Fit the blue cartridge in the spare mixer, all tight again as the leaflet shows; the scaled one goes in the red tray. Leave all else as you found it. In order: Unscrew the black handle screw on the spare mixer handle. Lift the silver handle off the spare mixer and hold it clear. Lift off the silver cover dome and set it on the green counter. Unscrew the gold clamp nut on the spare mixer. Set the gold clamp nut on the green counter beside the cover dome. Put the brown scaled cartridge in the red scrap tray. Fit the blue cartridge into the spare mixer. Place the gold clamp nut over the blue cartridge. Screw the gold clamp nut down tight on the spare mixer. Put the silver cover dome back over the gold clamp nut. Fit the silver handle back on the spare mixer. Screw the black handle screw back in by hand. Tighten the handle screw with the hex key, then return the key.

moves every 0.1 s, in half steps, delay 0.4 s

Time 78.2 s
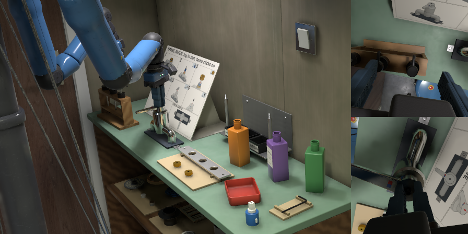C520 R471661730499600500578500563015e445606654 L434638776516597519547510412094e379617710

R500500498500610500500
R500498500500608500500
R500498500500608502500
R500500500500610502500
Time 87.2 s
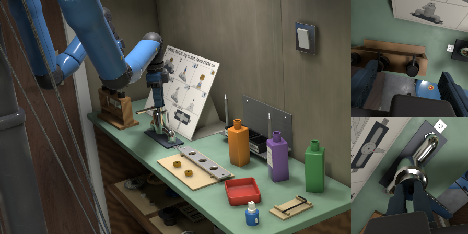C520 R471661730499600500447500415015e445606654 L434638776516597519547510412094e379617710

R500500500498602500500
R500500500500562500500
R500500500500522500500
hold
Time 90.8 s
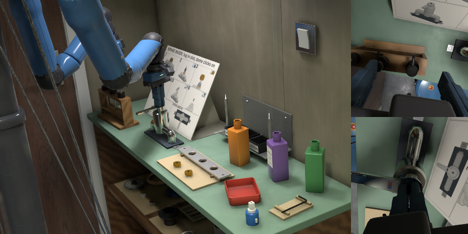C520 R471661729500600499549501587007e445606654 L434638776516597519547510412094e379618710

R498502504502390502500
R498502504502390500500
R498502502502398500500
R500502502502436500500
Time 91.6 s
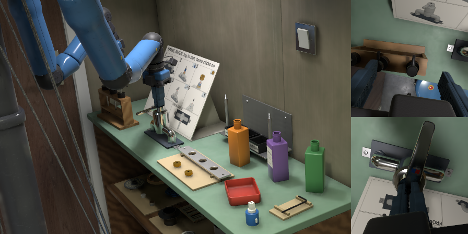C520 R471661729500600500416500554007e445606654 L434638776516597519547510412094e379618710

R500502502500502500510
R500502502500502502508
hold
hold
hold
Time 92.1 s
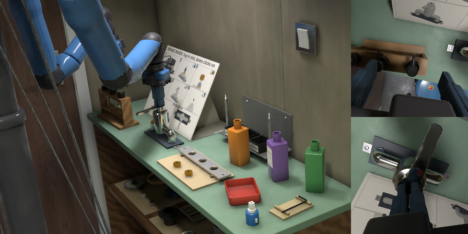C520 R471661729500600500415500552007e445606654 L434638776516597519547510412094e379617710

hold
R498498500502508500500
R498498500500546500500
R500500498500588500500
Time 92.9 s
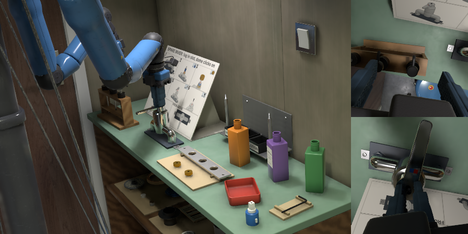C520 R471661730499600500437499578015e445606654 L434638776516597519547510412094e379617710

R500500498500610500500
R500500498500610500500
R500500500498610500500
R500500500498610500500
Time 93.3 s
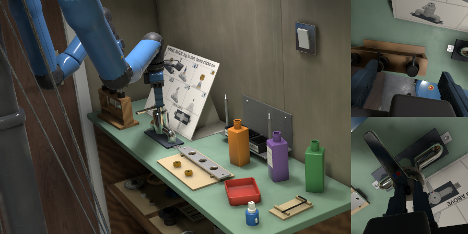C520 R471661730499600500526500597015e445606654 L434638776516597519547510412094e379618710

R500500500500610500500
R498500500500610500500
R498500500500610500500
R500498500500610500500
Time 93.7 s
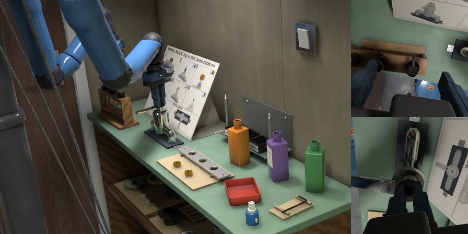C520 R471661730500600500584500555015e445606654 L434638776516597519547510412094e379617710

R500500498500610502500
R500500500500610502500
R500500500500610500500
R500500500498608500500
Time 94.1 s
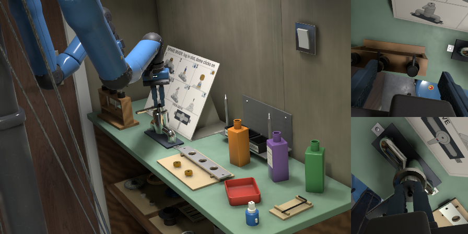C520 R471661730500600500597500474015e445606654 L434638776516597519547510412094e379618710

R500500498498608500500
R500498498500610500500
R500500500500610500500
R500500500500610500500
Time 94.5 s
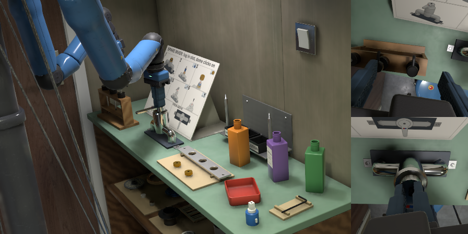C520 R471661730500600500537500407015e445606654 L434638776516597519547510412094e379618710

R500500500500610500500
R500500500500610500500
R500500500500610500500
R500498500500610500500
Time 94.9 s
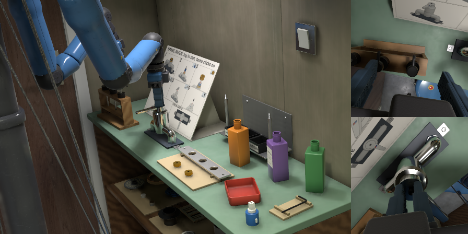C520 R471661730500600500465500406015e445606654 L434638776516597519547510412094e379618710

R498498498500610500500
R500500498500602500500
R500500500500564500500
hold
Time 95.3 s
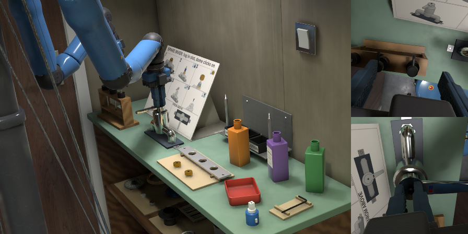C520 R471661730500600500407500463015e445606654 L434638776516597519547510412094e379618710

hold
R500500500500500500485
hold
hold
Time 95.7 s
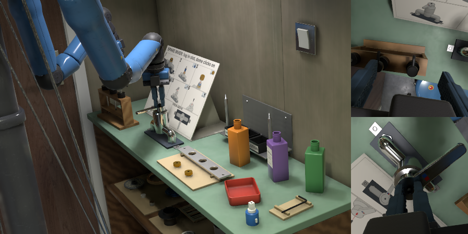C520 R471661730500600500401500511015e445606654 L434638776516597519547510412094e379618710

hold
hold
hold
R500500500500492500500
R500500500500454500500
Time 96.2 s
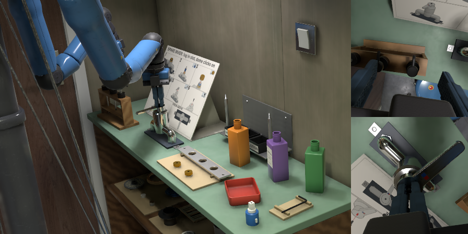C520 R471661730500600500401500511007e445606654 L434638776516597519547510412094e379617710

R500500500500412500500
R500500500500394500500
R502500500500390500500
R502500500500390500500
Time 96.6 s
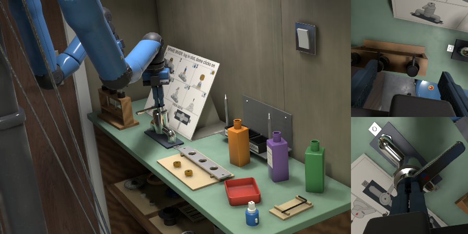C520 R471661730500600500400500496007e445606654 L434638776516597519547510412094e379617710

R502500500502390500500
R504500500502390500500
R504500502500390500500
R504500502500392498500
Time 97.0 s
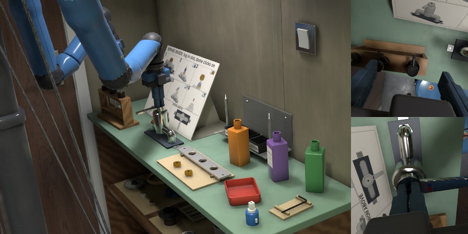C520 R470661729500600500435500424007e445606654 L434638776516597519547510412094e379618710

R504500502502392500500
R504500504502390500500
R504500504502390500500
R504500506502390498500
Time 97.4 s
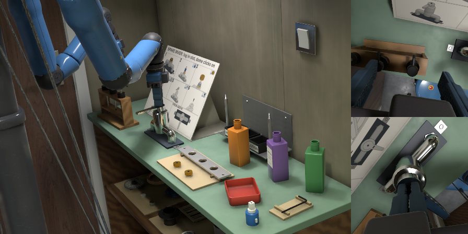C520 R470661729499600500512500401007e445606654 L434638776516597519547510412094e379617710

R504500506502390498500
R504500506502390500500
R502500506502390500500
R502500506502390500500
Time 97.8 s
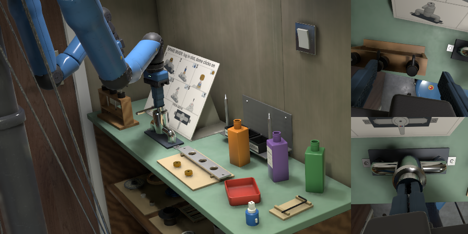C520 R470661729499600499582500442007e445606654 L434638776516597519547510412094e379617710

R499500508502390500500
R499500508504390500500
R500500506504390500500
R498500506502390500500
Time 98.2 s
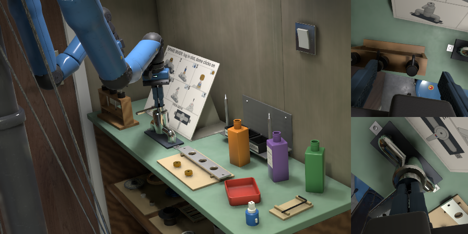C520 R471661729500600499598501522007e445606654 L434638776516597519547510412094e379618710

R498500506502390500500
R498500506502390502500
R498502504502390502500
R498502504502392500500
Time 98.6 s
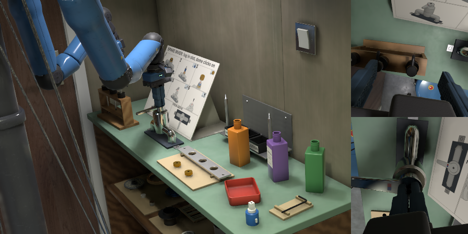C520 R471661729500600500558500581007e445606654 L434638776516597519547510412094e379618710

R496500502502398500500
R496498502500436500500
R498496502500478500500
hold
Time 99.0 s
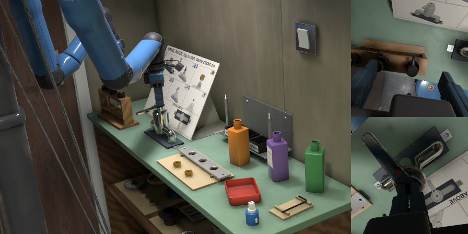C520 R471661729500600500479500598007e445606654 L434638776516597519547510412094e379617710

hold
hold
R498500502
R498504502500500502510
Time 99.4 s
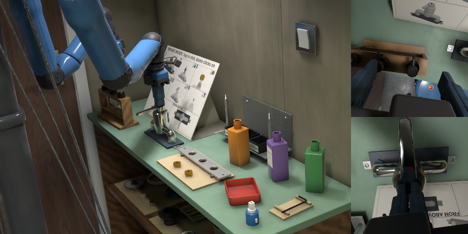C520 R471661729500600500443500582007e445606654 L434638776516597519547510412094e379618710

R498504500500500502508
hold
hold
hold
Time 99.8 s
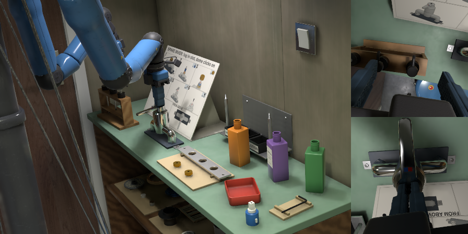C520 R471661729500600500443500582007e445606654 L434638776516597519547510412094e379617710

hold
R500500500500508500500
R500500500500544500500
R500500500500582500500
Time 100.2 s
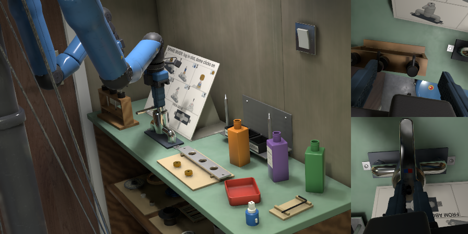C520 R471661730499600500443500582015e445606654 L434638776516597519547510412094e379618710

R500500500500600500500
R500500500500602500500
R500498500500602500500
R500498498498604500500
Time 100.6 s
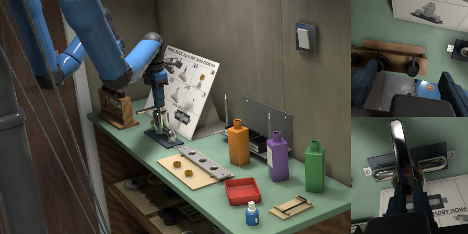C520 R471661730499600500482500598015e445606654 L434638776516597519547510412094e379618710

R500500498498604500500
R500500500500602500500
R500500500500602500500
R500500500500604500500
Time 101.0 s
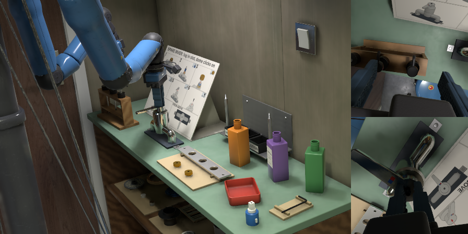C520 R471661729500600500548500587015e445606654 L434638776516597519547510412094e379618710

R500500500500604500500
R498500500500602500500
R498500500500602502500
R500500498500604502500
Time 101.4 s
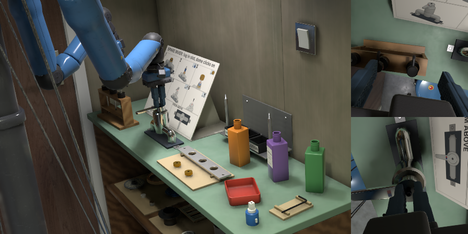C520 R471661730500600500596500528015e445606654 L434638776516597519547510412094e379618710

R500500498498604500500
R500500500498602500500
R500498500500602500500
R500498500500604500500
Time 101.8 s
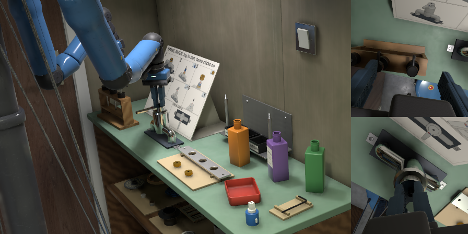C520 R471661729500600500582501443015e445606654 L434638776516597519547510412094e379618710

R500500500500604500500
R500500500500604500500
R500500500500604500500
R500500500500596500500
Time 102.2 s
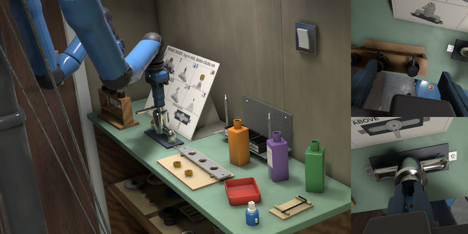C520 R471661730500600500528500404015e445606654 L434638776516597519547510412094e379618710

R500500498500558500500
R500500498500520500500
hold
R500498500500500500485
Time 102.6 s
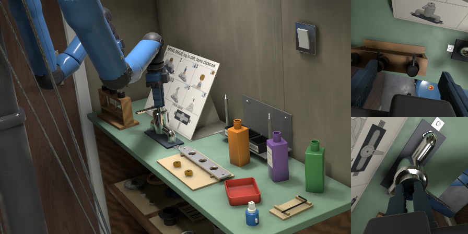C520 R471661730500600500449500414015e445606654 L434638776516597519547510412094e379618710

hold
hold
hold
R500500502
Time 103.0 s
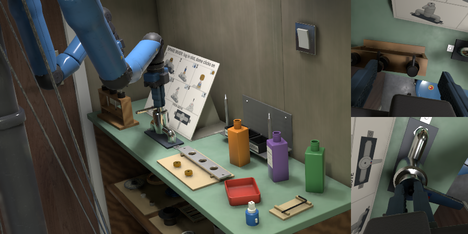C520 R471661729500600500446500416015e445606654 L434638776516597519547510412094e379618710

hold
R500500502500494500500
R500500502500462500500
R500500502502426500500
R500500502502410500500
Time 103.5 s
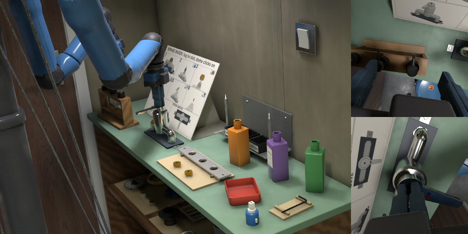C520 R471661729500600500446500416007e445606654 L434638776516597519547510412094e379617710

R500500502502408500500
R500500502500408500500
R500500502500412500500
R500498502500444500500
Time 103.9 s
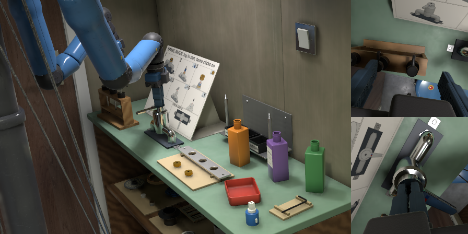C520 R471661729500600500489500401007e445606654 L434638776516597519547510412094e379618710

R500494502
hold
hold
hold
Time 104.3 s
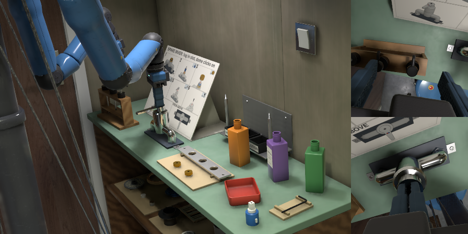C520 R471661729500600500543500410007e445606654 L434638776516597519547510412094e379618710

R500502502
R500504502502500500510
R500502502502500500508
hold
hold
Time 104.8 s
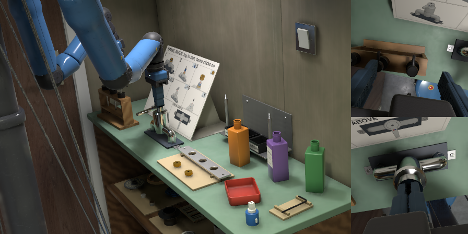C520 R471660729500600500546500411007e445606654 L434638776516597519547510412094e379617710

R500502500
hold
hold
R500500500
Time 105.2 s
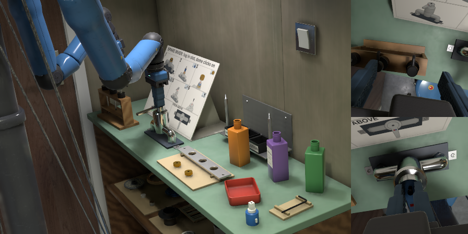C520 R471661730500600500546500411017e445606654 L434638776516597519547510412094e379617710

hold
hold
hold
R502468496
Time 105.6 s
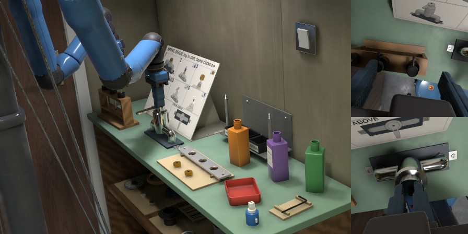C520 R471661730500600500546500411015e445606654 L434638776516597519547510412094e379618710

R505440486500500500510
R515446457502498498500
R525470425502498496520 L504500494500500502492
R530486410504500496500 L528508466496500504500
R532494404504500496524 L552516435492500503483
